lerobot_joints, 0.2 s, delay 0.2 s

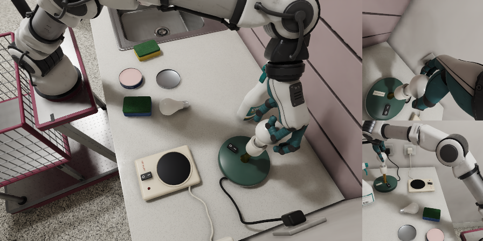R joints 50 40 15 56 -47 70 53, 751 -674 223, -22 -1 -98, 7 -100 -1, 65, tips 15 7 125, 24 87 126, 6 87 126, -10 40 66. Camera 472 -778 657, 22 42 -88, 91 -41 3
{"j1.pos": 49.7, "j2.pos": 40.2, "j3.pos": 15.1, "j4.pos": 56.5, "j5.pos": -46.6, "j6.pos": 70.3, "j7.pos": 53.4, "grip.pos": 68, "thumb_x.pos": 14.6, "thumb_y.pos": 6.6, "thumb_z.pos": 124.7, "index_x.pos": 23.9, "index_y.pos": 87.2, "index_z.pos": 125.7, "middle_x.pos": 5.8, "middle_y.pos": 86.8, "middle_z.pos": 125.7, "ring_x.pos": -9.8, "ring_y.pos": 39.9, "ring_z.pos": 66.0}

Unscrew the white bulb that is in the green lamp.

{"j1.pos": 44.4, "j2.pos": 48.7, "j3.pos": 10.1, "j4.pos": 40.2, "j5.pos": -46.6, "j6.pos": 88.1, "j7.pos": 64.1, "grip.pos": 52, "thumb_x.pos": 14.6, "thumb_y.pos": 15.6, "thumb_z.pos": 124.7, "index_x.pos": 23.9, "index_y.pos": 78.1, "index_z.pos": 125.7, "middle_x.pos": 5.8, "middle_y.pos": 81.8, "middle_z.pos": 125.7, "ring_x.pos": -9.8, "ring_y.pos": 39.9, "ring_z.pos": 66.1}
